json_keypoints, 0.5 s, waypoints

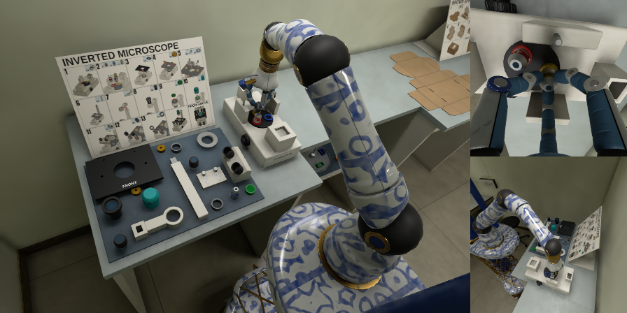R 606 -51 108, 0 0 -100, 92 -39 0, 18, tips 0 -17 146, 15 8 146, -15 8 145. Base. Camera 14 436 754, 50 -37 -78, -44 -89 14
{"arm": {"points": [606.1, -50.8, 227.8, 588.3, -43.4, 107.8, 623.3, -58.2, 107.7], "thumb": [0.0, -16.9, 145.5], "index": [15.3, 7.8, 145.6], "middle": [-14.8, 8.0, 145.1]}, "base": [0.0, 0.0, 0.000]}

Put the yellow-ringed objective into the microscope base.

{"arm": {"points": [606.0, -51.5, 226.9, 606.3, -40.2, 106.8, 606.2, -63.4, 106.9], "thumb": [0.0, -3.8, 139.4], "index": [-2.7, -0.6, 135.0], "middle": [2.0, -1.0, 135.5]}, "base": [0.0, -0.5, 0.000]}
